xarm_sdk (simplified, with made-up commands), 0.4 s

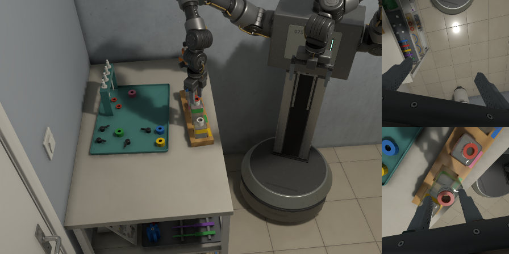R 418 -422 165, 0 0 -100, -97 24 0, 45. L 457 23 399, 0 0 -100, 0 100 0, 110. Base. Camera 1636 48 1289, -65 -27 -71, -35 94 -4
right.set_servo_cartesian([418.4, -421.6, 164.9, -179.9, -0.2, -103.8])
right.set_gripper_position(350)
left.set_servo_cartesian([457.1, 22.7, 398.9, 180.0, 0.0, -180.0])
left.set_gripper_position(850)
base.move(0.0, 0.0, 0.0)

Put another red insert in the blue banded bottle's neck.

right.set_servo_cartesian([417.4, -453.6, 182.4, -177.6, -2.7, -100.0])
left.set_servo_cartesian([456.9, 22.8, 398.9, 180.0, 0.0, -180.0])
